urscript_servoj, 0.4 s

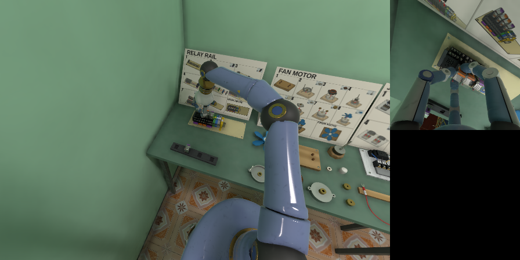R joints -5 66 63 62 125 -73 -33, 577 349 71, 5 11 -99, 3 -99 -11, 17, tips 0 -7 144, 19 10 145, -18 9 144. Torso joints 470. Base. Head 20 53. Camera 10 177 687, 57 21 -80, 35 -94 0
servoj([-0.0943, 1.1498, 1.1080, 1.0760, 2.1821, -1.2823, -0.5776])
rq_move(225)
set_thumb([0.000, -0.007, 0.144])
set_index([0.019, 0.010, 0.145])
set_middle([-0.018, 0.009, 0.144])
set_torso([0.470])
set_base([0.000, 0.000, 0.0000])
set_head([0.3523, 0.9214])

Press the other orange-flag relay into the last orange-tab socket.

servoj([-0.0893, 1.1433, 1.1080, 1.1054, 2.1804, -1.2695, -0.5586])
rq_move(251)
set_thumb([0.000, 0.011, 0.133])
set_index([-0.015, -0.006, 0.120])
set_middle([0.014, -0.006, 0.121])
set_base([0.000, 0.000, 0.0003])
